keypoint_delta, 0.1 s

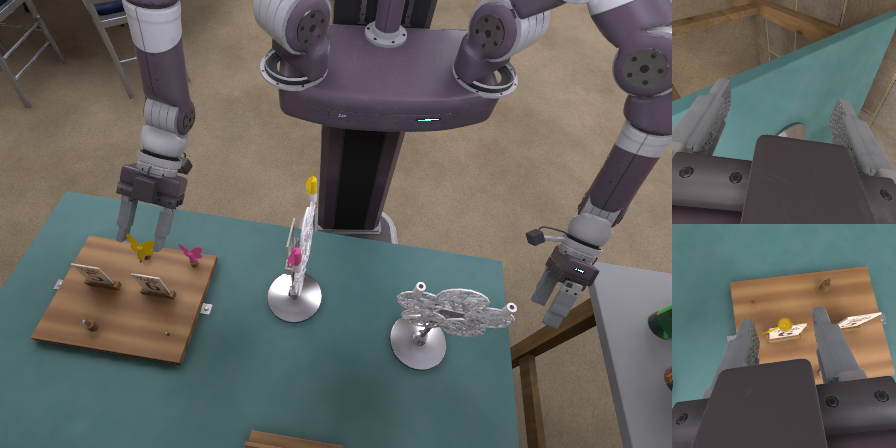R -302 616 351, -26 69 -68, -96 -20 17, 51. L 472 733 285, -26 76 -60, -30 -65 -70, 92. Base. Camera 829, 5 84 54, 100 -6 0

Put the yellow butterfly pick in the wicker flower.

R544462475482487488493476484 L500500500500500500500500500 B500500500
